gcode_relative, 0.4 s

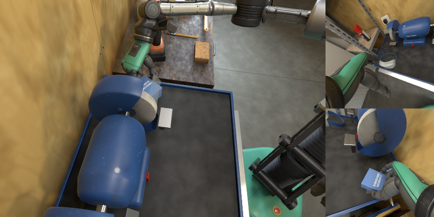R 513 -534 1007, -10 31 -95, 98 17 -5, 40, tips 15 10 125, 15 85 126, 6 45 63, -10 42 56, -22 41 51. L 491 -76 1255, 0 0 -100, -100 0 0, 96, tips 15 12 123, 21 -106 124, 4 -106 125, -13 -107 122, -28 -104 102. Camera 769 -170 1534, -39 -41 -83, -78 62 6

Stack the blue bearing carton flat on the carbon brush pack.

T1 G91 G1 X6.4 Y-7.5 Z33.1 A-3.9 B-1.8 C3.4 S50.0
T1 M100 (thumb) -0.1 -6.8 0.0
T1 M100 (index) 0.0 7.1 0.0
T1 M100 (middle) 0.0 -2.5 8.1
T1 M100 (ring) 0.5 -2.6 4.1
T1 M100 (little) 0.6 -2.0 6.5
